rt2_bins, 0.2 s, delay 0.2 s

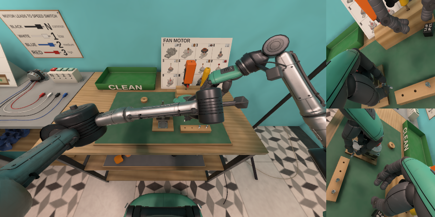R 485 -199 154, 0 0 -100, 25 97 0, 20, tips 15 29 124, 23 64 125, 6 64 125, -10 40 66, -21 39 59. L 428 -92 107, 9 2 -100, -98 -15 -9, 0, tips 15 -34 124, 16 -55 126, 6 -44 72, -10 -41 64, -22 -39 58. Base. Head 0 39. Camera 148 0 455, 68 0 -74, 0 -100 0

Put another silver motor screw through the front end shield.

0 128 128 128 128 128 128 201 128 128 128 128 128 128 128 128 128 128 128 128 128 128 128 135 150 131 127 129 156 254 128 128 128 128 128 128 128 128 128 128 128 128 128 128 128 128 128 128 128 128
